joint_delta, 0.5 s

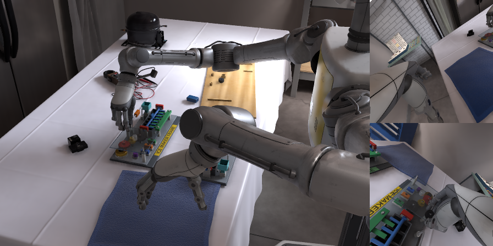R joints 54 39 -37 77 87 -77 -47, 721 -186 72, 0 0 -100, 15 99 0, 19, tips 16 33 135, 26 68 136, 7 68 136, -11 44 71. L joints 65 110 -59 131 -99 55 -131, 453 359 256, 0 0 -100, -100 0 0, 104, tips 9 10 133, 25 -112 135, 6 -113 135, -11 -113 131. Torso joints 659. Base. Camera 327 1006 875, 13 -83 -54, -99 -15 -1

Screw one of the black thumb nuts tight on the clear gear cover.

R500500500500500500500482t502521492i498490495m499489495r500500495 B500500500
